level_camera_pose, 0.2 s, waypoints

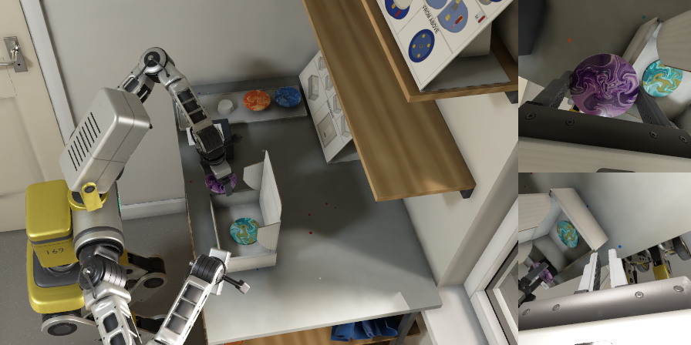R -37 1493 823, 15 87 46, -23 48 -84, 14. L -52 1527 1157, 14 99 8, 46 1 -89, 93. Base. Camera 2433, 3 79 61, 100 -4 0
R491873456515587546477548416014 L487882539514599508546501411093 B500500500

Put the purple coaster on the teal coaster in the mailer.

L492883524514599508545500411080
